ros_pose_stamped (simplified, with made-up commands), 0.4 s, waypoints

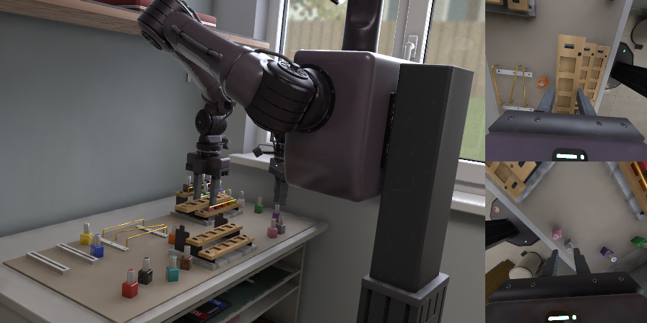R 386 -249 117, 0 0 -100, 87 -48 0, 29. L 440 18 144, 0 0 -100, -99 -16 0, 41. Base. Camera -401 857 470, 64 -75 -18, -74 -66 9
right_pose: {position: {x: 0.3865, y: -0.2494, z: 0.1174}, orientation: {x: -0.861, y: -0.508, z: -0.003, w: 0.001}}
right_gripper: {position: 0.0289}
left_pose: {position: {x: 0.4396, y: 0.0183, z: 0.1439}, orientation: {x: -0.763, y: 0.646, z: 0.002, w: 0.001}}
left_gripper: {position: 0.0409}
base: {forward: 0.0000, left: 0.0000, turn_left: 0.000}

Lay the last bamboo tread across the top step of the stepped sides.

right_pose: {position: {x: 0.3869, y: -0.2493, z: 0.1172}, orientation: {x: -0.861, y: -0.508, z: -0.002, w: 0.001}}
left_pose: {position: {x: 0.4395, y: 0.0164, z: 0.1149}, orientation: {x: -0.756, y: 0.654, z: 0.000, w: -0.001}}
left_gripper: {position: 0.0355}
base: {forward: -0.0001, left: 0.0000, turn_left: 0.000}
